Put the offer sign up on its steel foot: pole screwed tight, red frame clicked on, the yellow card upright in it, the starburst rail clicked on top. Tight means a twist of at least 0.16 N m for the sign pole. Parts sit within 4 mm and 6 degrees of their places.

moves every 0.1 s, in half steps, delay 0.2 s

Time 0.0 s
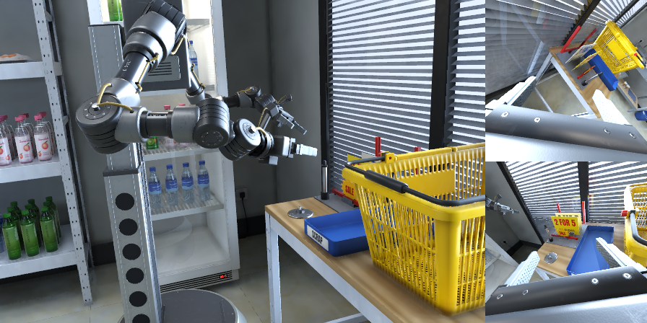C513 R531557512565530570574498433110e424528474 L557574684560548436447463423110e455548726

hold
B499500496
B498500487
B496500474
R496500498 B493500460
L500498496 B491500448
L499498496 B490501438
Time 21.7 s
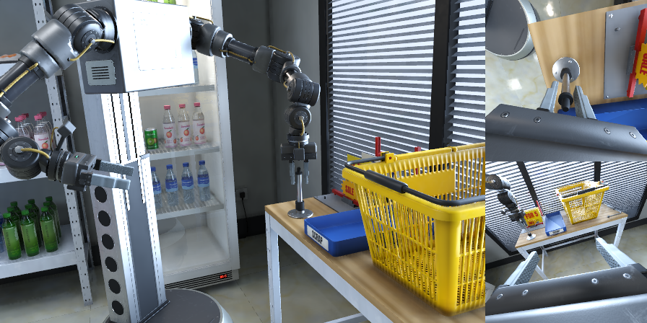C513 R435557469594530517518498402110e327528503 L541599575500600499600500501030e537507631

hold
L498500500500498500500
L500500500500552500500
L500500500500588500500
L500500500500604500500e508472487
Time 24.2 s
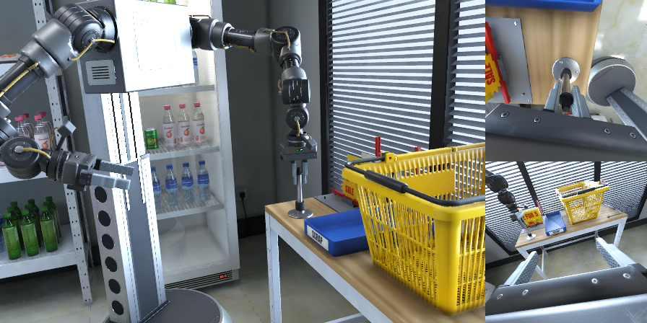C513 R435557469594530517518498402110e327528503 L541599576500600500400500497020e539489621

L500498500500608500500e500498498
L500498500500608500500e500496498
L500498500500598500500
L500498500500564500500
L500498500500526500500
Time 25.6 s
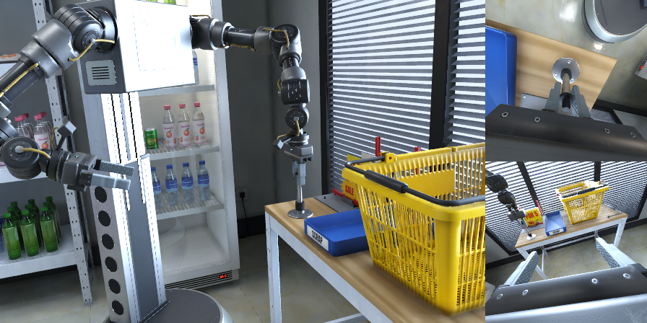C513 R435557469594530517518498402110e327528503 L541600576500600500465500594020e539487620

L500496500500436500500
L500496500500404500500
L498500502500388500500
L500502500500386500500
L502502500500384500500
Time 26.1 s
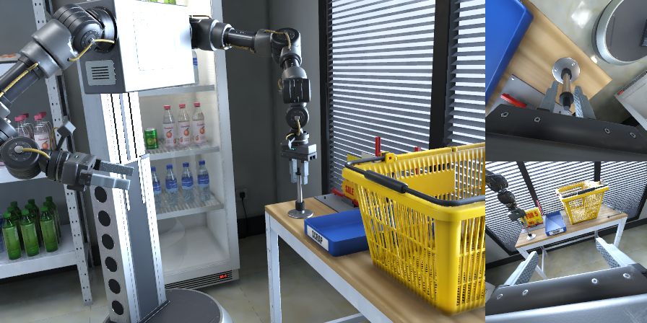C513 R435557469594530517518498402110e327528503 L541599575500600500423500564030e540490623

L500500500500384500500
L498500502500384500500
L500500500500384500500
L500500500500384500500
L500500500500386500500
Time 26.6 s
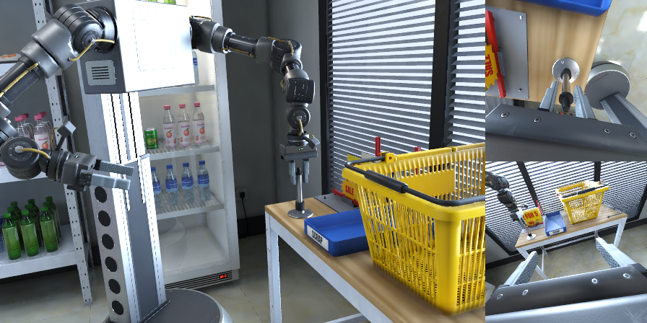C513 R435557469594530517518498402110e327528503 L541599575500600500410500457030e539499628

L500500500500384500500
L500500500500386500500
L500500500500384500500
L500500500500384500500e498506502
L500502502500384500500
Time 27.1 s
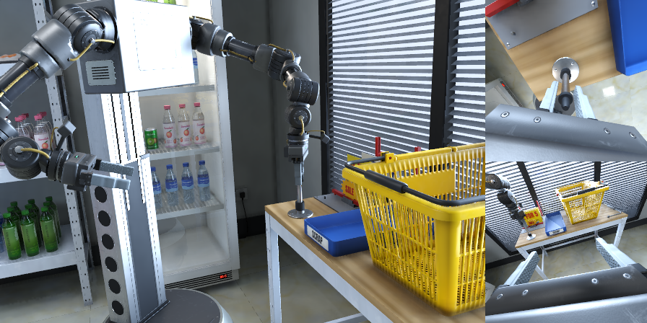C513 R435557469594530517518498402110e327528503 L541599575500600499492499400030e537507631

L500500500500386500500e500498498
L498500502502384500500e499500496
L500498498500384500500e500498496
L500500500500386500500e500498500
L500500500500386500500e500500500
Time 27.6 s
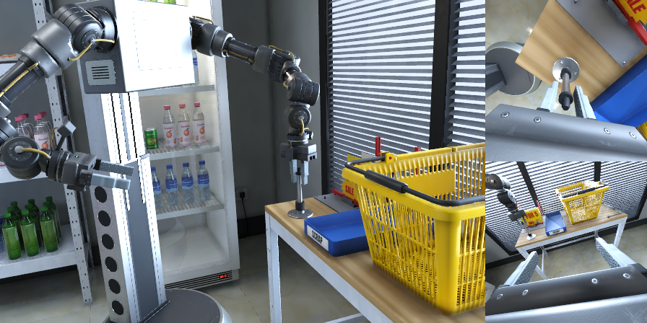C513 R435557469594530517518498402110e327528503 L541599576500600500576500435030e537507631

L500498500500384502500e500500500
L500500500500384502500e500500500
L500500500500384500500e500500500
L498500500500394500469e502496498
hold
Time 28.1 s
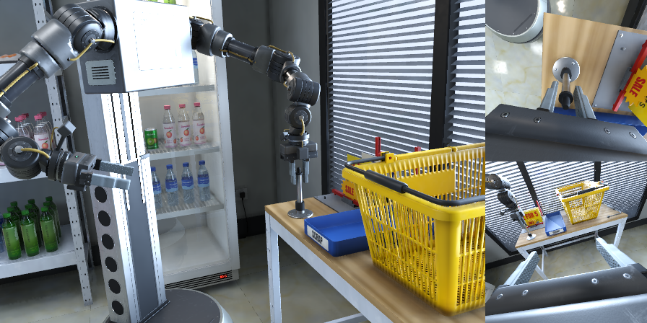C513 R435557469594530517518498402110e327528503 L541599575500600500595500532030e537507631

L502498500500496500500
L500500502500552500500
L498500500500588500500e505476491
L500500500500604500500
L500500502500610500500
